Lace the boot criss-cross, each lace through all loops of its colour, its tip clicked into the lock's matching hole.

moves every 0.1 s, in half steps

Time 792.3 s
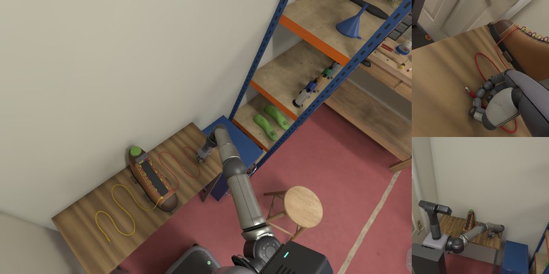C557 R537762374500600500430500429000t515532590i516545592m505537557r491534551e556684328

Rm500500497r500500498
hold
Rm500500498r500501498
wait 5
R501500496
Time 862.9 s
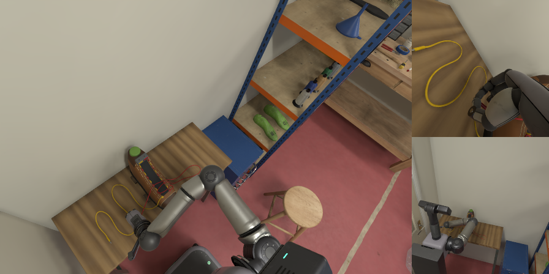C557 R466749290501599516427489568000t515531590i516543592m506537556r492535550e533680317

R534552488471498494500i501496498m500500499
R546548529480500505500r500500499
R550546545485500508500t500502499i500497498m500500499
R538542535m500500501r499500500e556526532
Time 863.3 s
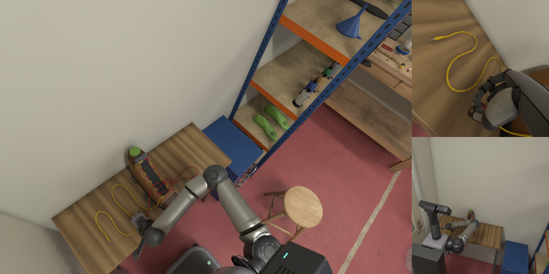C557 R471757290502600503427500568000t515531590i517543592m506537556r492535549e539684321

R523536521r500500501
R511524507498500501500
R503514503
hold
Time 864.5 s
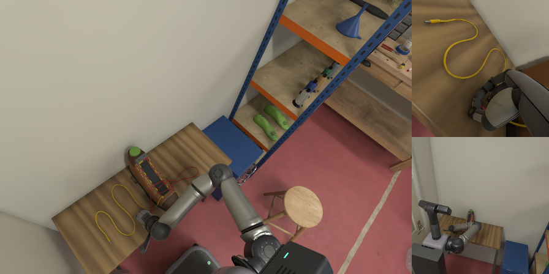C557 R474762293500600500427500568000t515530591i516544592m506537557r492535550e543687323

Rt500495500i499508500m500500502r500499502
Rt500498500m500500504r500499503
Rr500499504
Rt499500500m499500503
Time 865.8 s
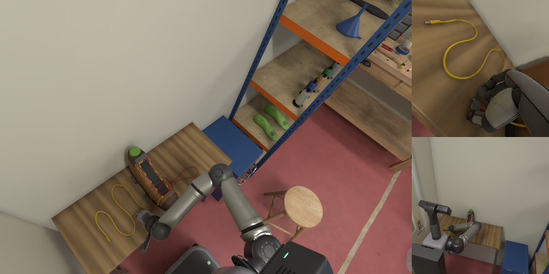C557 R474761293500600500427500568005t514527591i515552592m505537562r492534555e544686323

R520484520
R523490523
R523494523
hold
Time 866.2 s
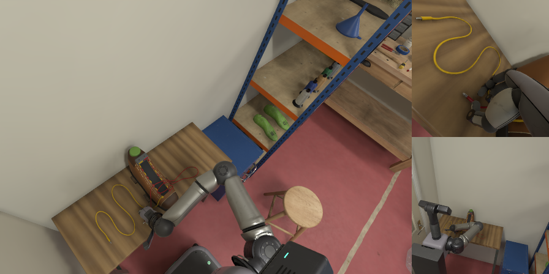C557 R477759296500600500427500568005t514527591i515552592m505537562r492534555e548684325

hold
R504498501
hold
hold
hold
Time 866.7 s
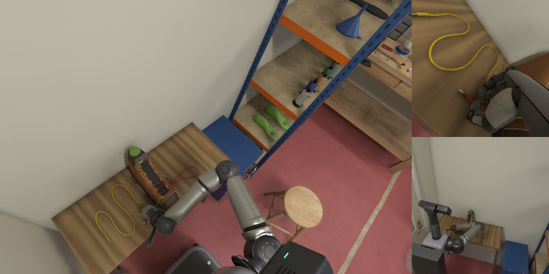C557 R478759297500600500427500568005t514527591i515552592m505537562r492534555e549684325

R497506497500488500500
R494512498500480500500
R494518498500478500500
R497522497500484500500
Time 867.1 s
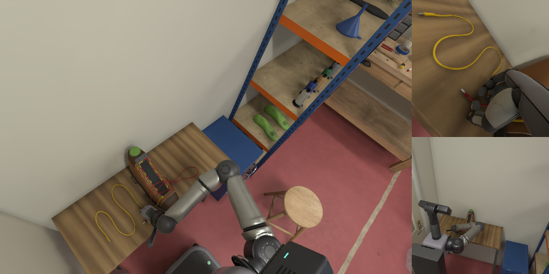C557 R478760297500600500422500562005t514527591i515552592m505537562r492534555e550684326

R499518498500490500500
hold
hold
R501500498
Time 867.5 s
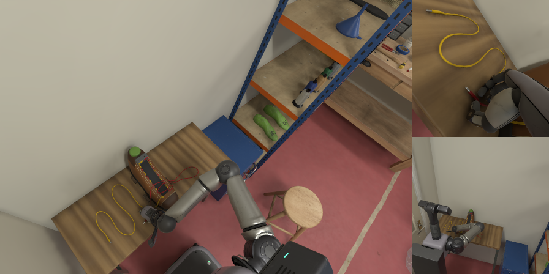C557 R477762297500600500419500559005t514527591i515552592m505537562r492534555e550685326

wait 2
Rt500505500i500495500
hold
Ri500495500
Rt500503500i500495500
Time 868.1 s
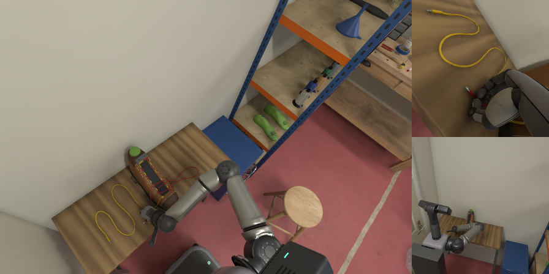C557 R477762297500600500419500559000t514531591i515547592m505537562r492534555e550685326

Rt500503500i500495500
Rt500501500i500499500
Rt501502498i501497498
Rt501504497i501495497m500500497r500500498
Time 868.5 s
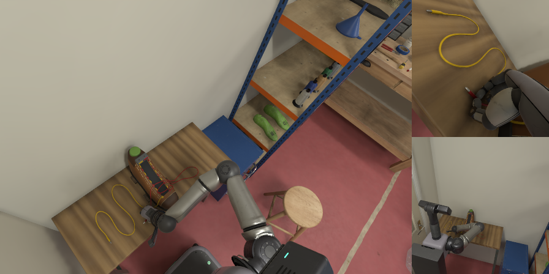C557 R477762297500600500419500559000t514532591i516545592m505537562r492534555e550685326

hold
Rr500500497
Rm500500497
Rr500500498
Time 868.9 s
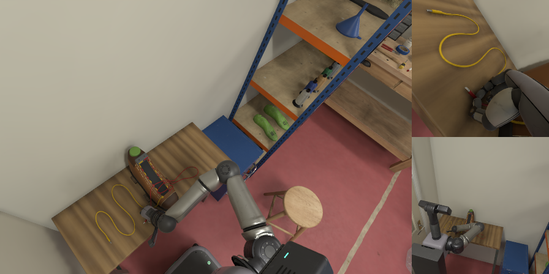C557 R477762297500600500419500559000t515532590i516545592m505537558r492534552e550685326

Rm500500497r500500498
hold
Rm500500498r500500498
R501488498
R501470498e509486505
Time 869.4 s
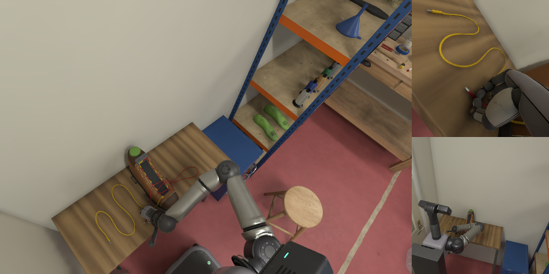C557 R478762297500600500419500559000t515532590i516545592m505537555r492534549e550685326

R498434499m500501499r500501499
R499394498501500502500e523446506
R497356497504502507500e531428506
R495332497508504517500e533420501
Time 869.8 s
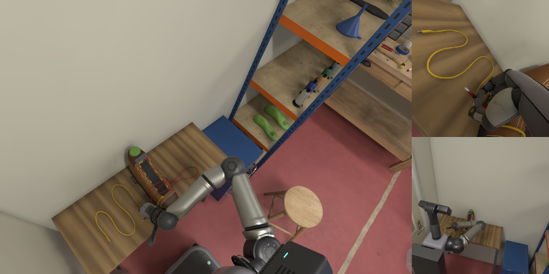C557 R477746297498600501420498559000t515532590i516545592m505538554r492535549e553678327

R491318495512508526500e537418500
R487314494515510535500e533422494
R485312496518512542500e530426489
R483312495521512545500e525428486
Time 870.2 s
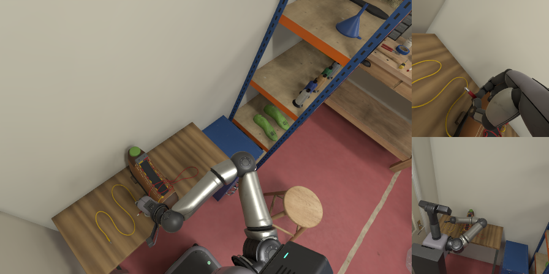C557 R474718297480598509425479562000t515532590i516545592m505538554r492535549e558666326

R483312495521514547500e521432483
R483312493522514547500e516434479
R485314494522514547500e513436476
R491314494526516550500e512436472
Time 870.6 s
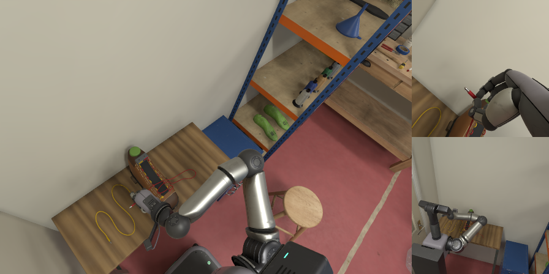C557 R471690297458588522438455564000t515532590i516545592m505538554r492535549e561656323

R497314495528516551500e514438471
R503314495529518553500e515438469
R512314495531518554500e513442468
R518316494533520556500e513444466
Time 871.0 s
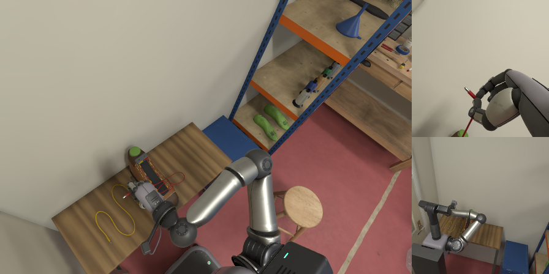C557 R471661297439569539459431560000t515532590i516545592m505538554r492535549e563646319

R522318494533520556500e512446464
R524318494534522557500e512448462
R524318494534522557500e508450461
R526318495536522557500e505454460
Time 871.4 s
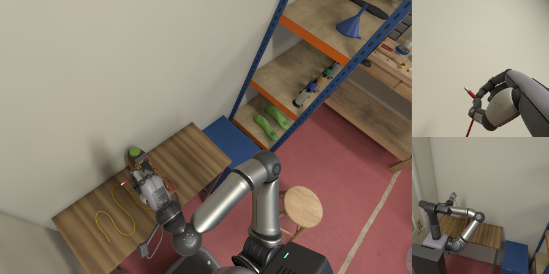C557 R474632298428541556489413549000t515532590i516545592m505538554r492535549e565638313

R526318497536522557500
R524320496536522557500
R523320498536522559500
R521320497536522559500
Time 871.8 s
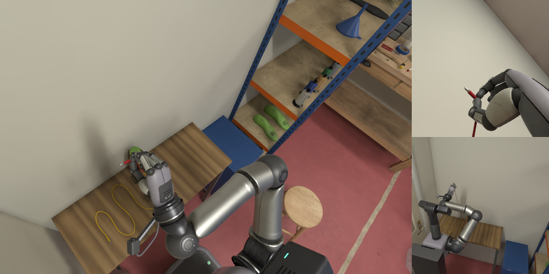C557 R478603298428507569521408532000t515532590i516545592m505538554r492535549e565631307

R521324497534522557500e481468456
R521330499535522555500e475472456
R517352498531518548500e472478459
R513382499525514538500e474482466
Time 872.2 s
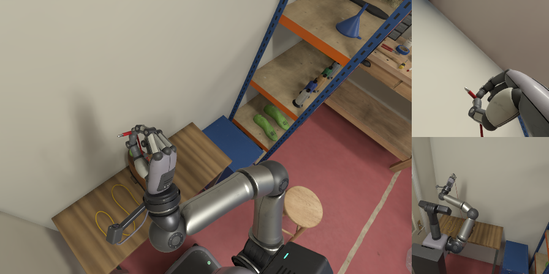C557 R482577298438476575549414512000t515532590i516545592m505538554r492535549e562627300

R509420498516510525500
R504454499
hold
hold
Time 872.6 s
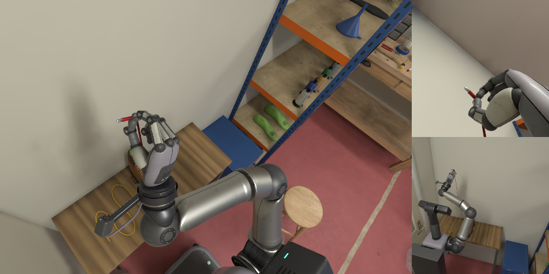C557 R483569298443467576556418506000t515532590i516545592m505538554r492535549e559625297

R499498498502500501500
R499500498
hold
hold
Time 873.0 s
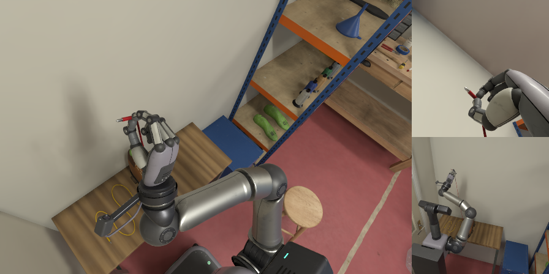C557 R483569298443467575556418506000t515532590i516545592m505538554r492535549e559625297

hold
hold
hold
R498500499
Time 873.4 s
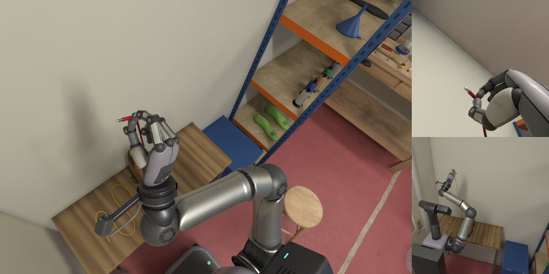C557 R483569298443467575556418506000t515532590i516545592m505538554r492535549e559625297

hold
hold
R499500498
hold
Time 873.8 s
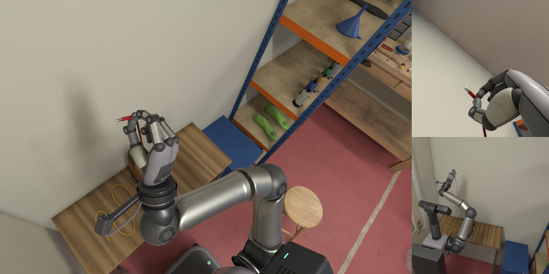C557 R483570299443467575556418506000t515532590i516545592m505538554r492535549e559625297

hold
hold
hold
hold
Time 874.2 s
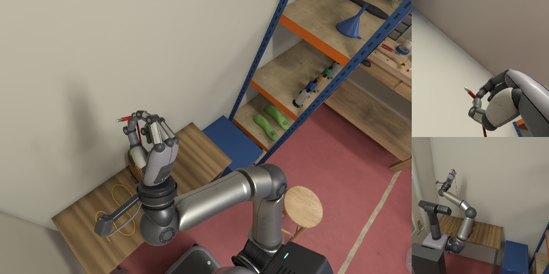C557 R483570298443467575556418506000t515532590i516545592m505538554r492535549e559625297

hold
hold
hold
hold
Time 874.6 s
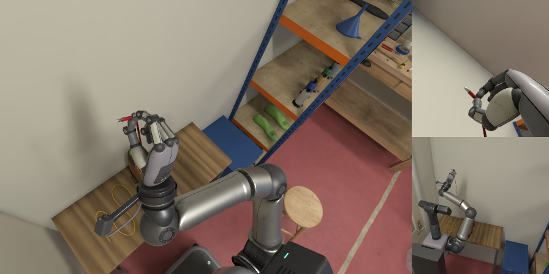C557 R483570298443467575556418506000t515532590i516545592m505538554r492535549e559625297

hold
hold
hold
hold
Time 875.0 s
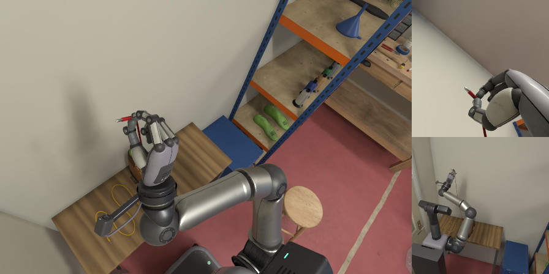C557 R483570298443467575556418506000t515532590i516545592m505538554r492535549e559625297

hold
hold
hold
hold
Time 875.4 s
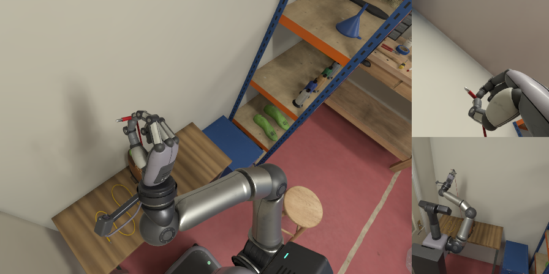C557 R483570298443467575556418506000t515532590i516545592m505538554r492535549e559625297

hold
hold
R497518495496498493500
R492540492492496483500
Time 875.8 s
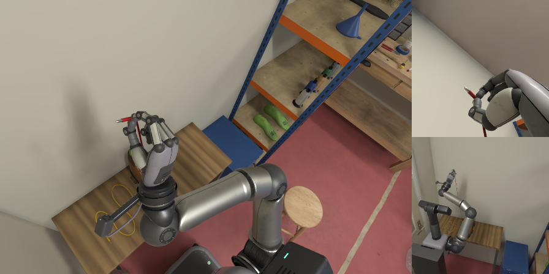C557 R482571298443468575555417507000t515532590i516545592m505538554r492535549e559625297

R485578488484492469500
R477610484477488454500
R470640480472486443500
R466658479468484435500e508522531
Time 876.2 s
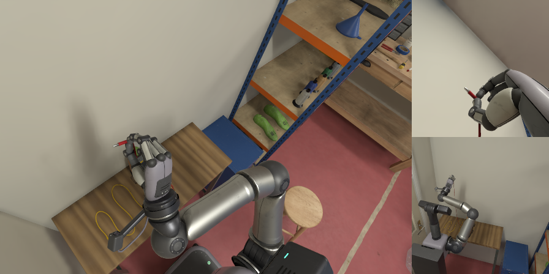C557 R479588296433491574534408520000t515532590i516545592m505538554r492535549e562626300

R465668476464482432500e499526533
R463670476463482430500e490528530
R463672478463482430500e484526529
R461672477465482429500e477528525
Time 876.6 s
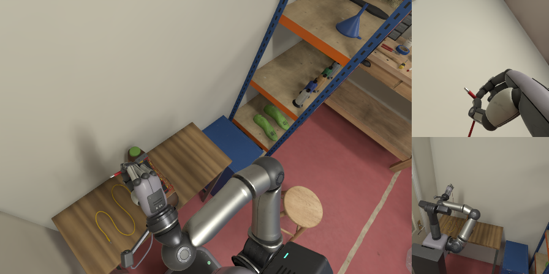C557 R473615293430529565498408539000t515532590i516545592m505538554r492535549e561630304

R459672476465482431500e470530525
R459672476463482430500e463534523
R458674478460484431500e456536519
R460674481460488433500e446540517
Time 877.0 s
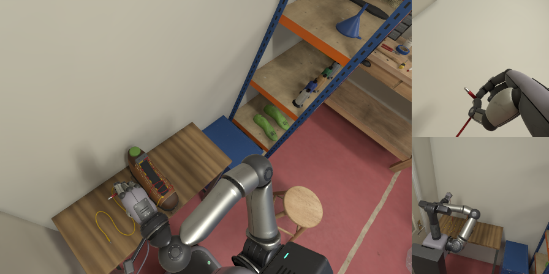C557 R467643289442564550462424553000t515532590i516545592m505538554r492535549e556635308

R464676486454502438500e433542509
R471676492449522445500e420542497
R479676503442548455500e420524474
R487672509440570463500e424504453
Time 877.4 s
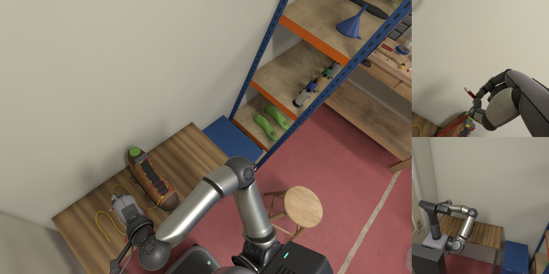C557 R463671288469589534452455575000t515532590i516545592m505538554r492535549e545641308

R495662517439588471500e430490438
R504648524442600478500e434496439
R511632530446608485500e440506447
R514616533448612492500e444520462
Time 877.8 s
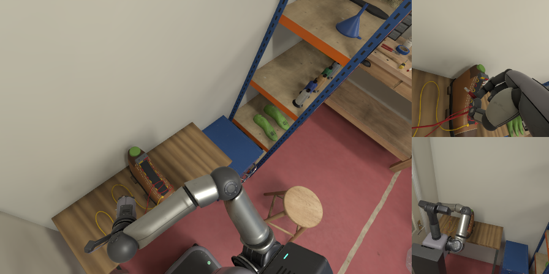C557 R464694291493599514495486599000t515532590i516545592m505538554r492535549e535640299

R515598535454616500500e453536483
R517580538459618506500e464538496
R519564538464620509500e476536506
R521548539467620514500e489532518
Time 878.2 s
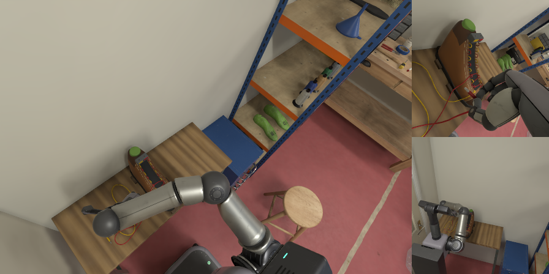C557 R467707297493600495554508584000t515532590i516545592m505538554r492535549e529646297

R523536539473620516500
R523530539474622518500
R525528540475622516500
R526528542474622520500
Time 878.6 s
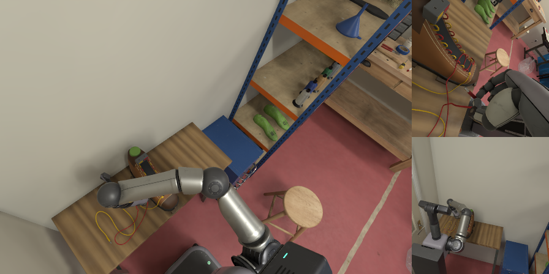C557 R470712302478597490591524533000t515532590i516545592m505538554r492535549e529650302

R533526554472618526500
R540524569470612535500
R552520584469598546500e635524598
R556518592471580552500e655530593
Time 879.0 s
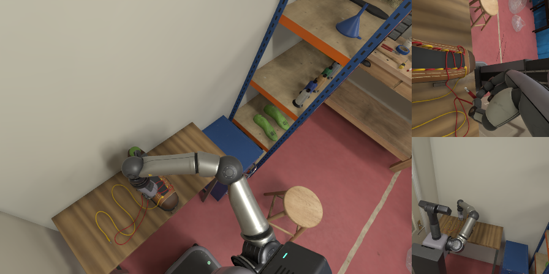C557 R475716313456590494588541475000t515532590i516545592m505538554r492535549e542653314

R550528584479558548500e636532572
R538540566486538536500e599532547
R521556545492520521500e554534529
R508562531
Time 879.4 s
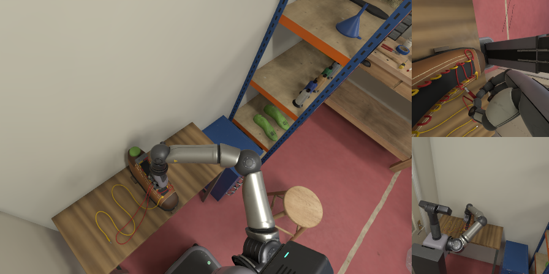C557 R480721324439579498571553454000t515532590i516545592m505538554r492535549e559658324

R502564523
R501556519
R503538511
hold
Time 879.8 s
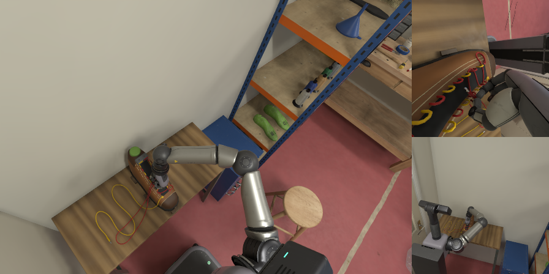C557 R480730327438579498570554453000t515532590i516545592m505538554r492535549e559663326

hold
hold
R499500498
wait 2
R499502502503504497500
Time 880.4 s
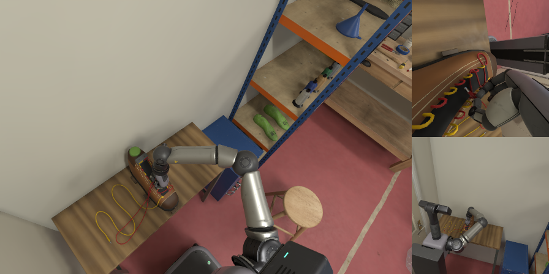C557 R480730327438579498570554453000t515532590i516545592m505538554r492535549e559663326

R500506506508510494500
R499510510513518491500
R499510512515522490500
R498510514517526490500
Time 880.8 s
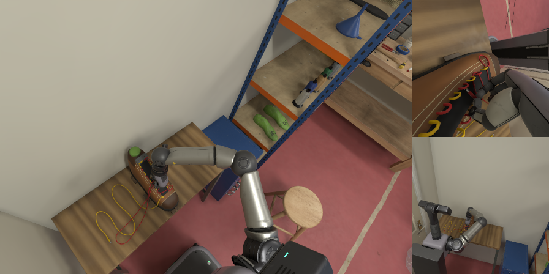C557 R480732330442581508568554451000t515532590i516545592m505538554r492535549e558662325

R500508516517528490500
R504506518515530492500
R506506516512530493500
R508504517510528494500
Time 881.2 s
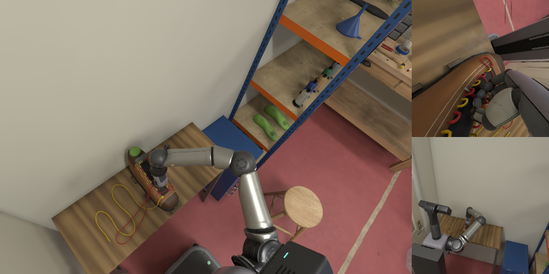C557 R481734333448582523563555445000t515532590i516545592m505538554r492535549e556661324

R507504514507524496500
R506502510505518497500
hold
hold
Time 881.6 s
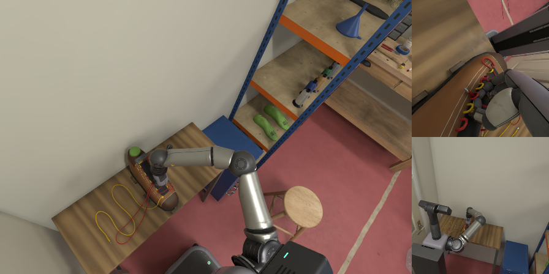C557 R482734335452583530558555440000t514532590i516545592m505538554r492535549e555660324

Ri501496498r500501500
Rt500503499i500497499m500499501
Rm500499502r500500501
hold
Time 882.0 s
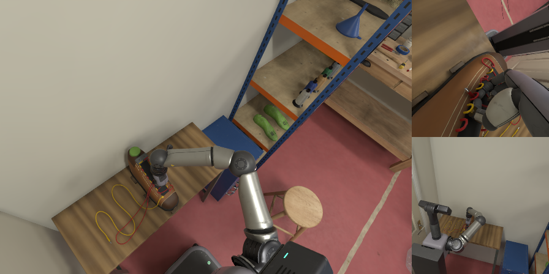C557 R482734335452583530558555440000t514532590i516545592m505537556r492535549e555660324

Ri501497498r500499502
Rm500500501
Rt501502499i500498498m500500502
R501496498t501499500i500502499m500500503r500499503
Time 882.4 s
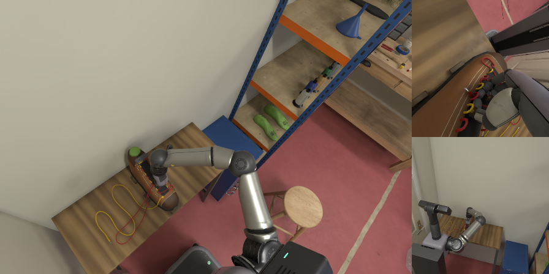C557 R482734335452583530558555440000t514532590i516545592m505537557r492535551e555660324

Rt501496500i499506500m500500504r500499504
Rt500495500i499506500m500500504r500499504
Rt500495500i499505500
R501496498t501496500m500500502
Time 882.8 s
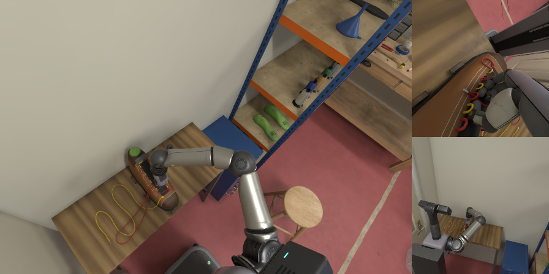C557 R482734335452583530558555440004t514527590i515551592m505537562r492533555e555660324

hold
hold
R503494497
R506488493t501499501
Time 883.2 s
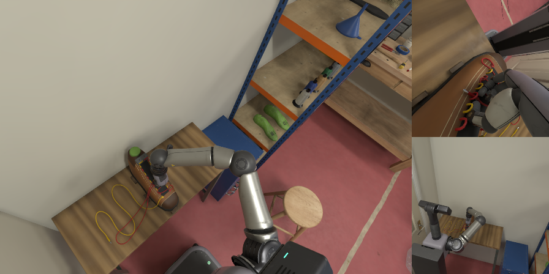C557 R482733335452583530558555440006t514526590i515552592m505537562r492533555e556660324

R508484492
R511480490
R508482492
R506488493t500501500
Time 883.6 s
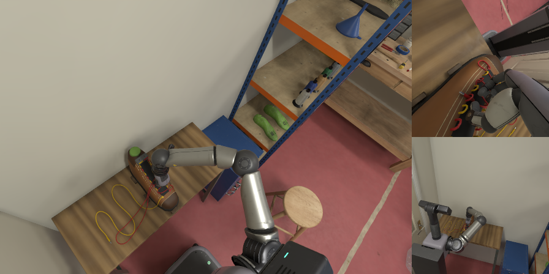C557 R484731334452583530558555440006t515525591i515552592m505537562r492533555e557658324

hold
hold
Rt500501500
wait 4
R501496496
hold
hold
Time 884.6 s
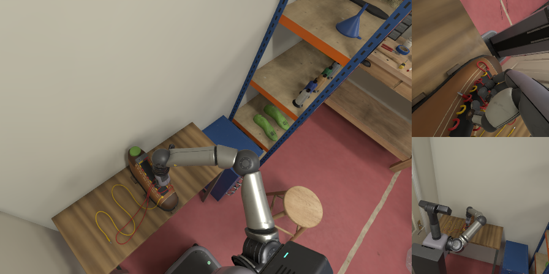C557 R484730334452583530558555440005t515527591i515552592m505537562r492533555e558658323

hold
R501498498500498500500
R505500505495494505500
R509502513489486510500
R517504523483478518500
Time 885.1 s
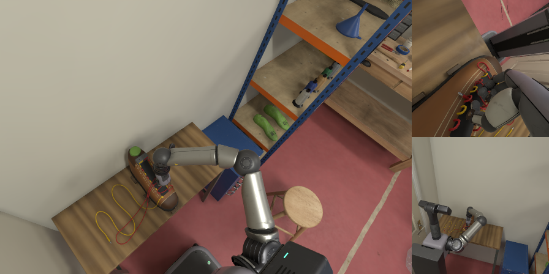C557 R484730334450582527559555440005t515527591i515552592m505537562r492533555e559658324

R521506529477472523500
R514510526480476520500
R503516519486482515500
R491518510
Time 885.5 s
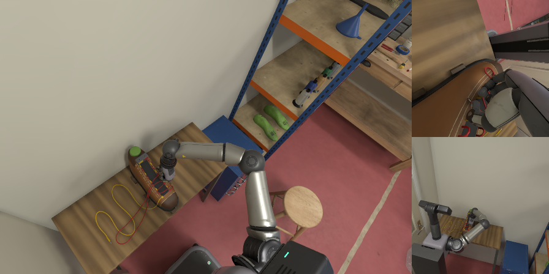C557 R486732338439579511560555442005t515527591i515552592m505537562r492533555e565664327

R487518503
hold
R494506498
hold
